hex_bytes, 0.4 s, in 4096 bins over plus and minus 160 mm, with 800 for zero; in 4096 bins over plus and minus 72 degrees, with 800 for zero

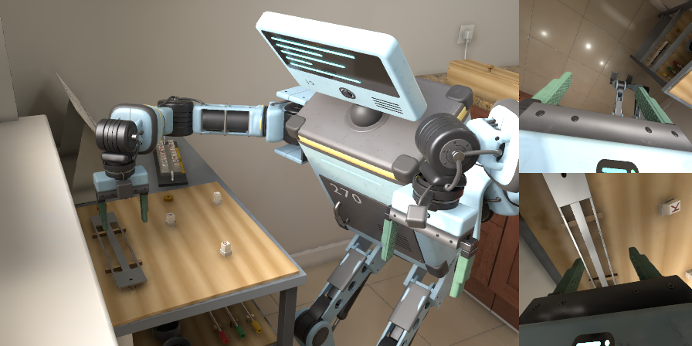R -288 621 1023, 1 100 0, 90 0 43, 78. L 264 468 652, 0 100 0, -68 0 74, 110. Base. Camera 697, 1 43 90, 100 -3 0

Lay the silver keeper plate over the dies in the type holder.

62D6C783E8038067E049C800800800800800800000800800800
